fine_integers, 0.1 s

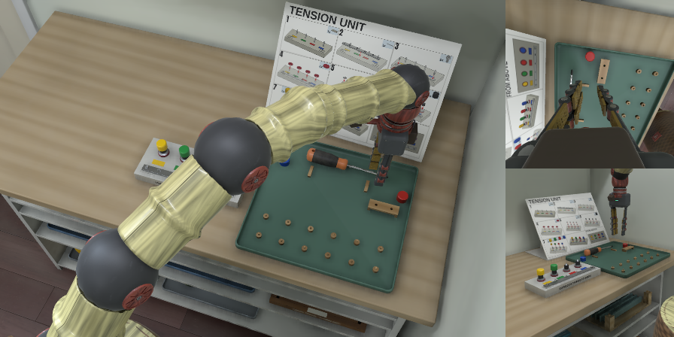R 755 -189 104, -1 1 -100, -88 -47 1, 32. Camera 35 -401 1153, 44 35 -83, 60 -80 -3
75510,-18901,10401,-26938,16118,221,3192

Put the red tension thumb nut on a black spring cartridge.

77355,-22911,9468,-27462,15290,135,3192
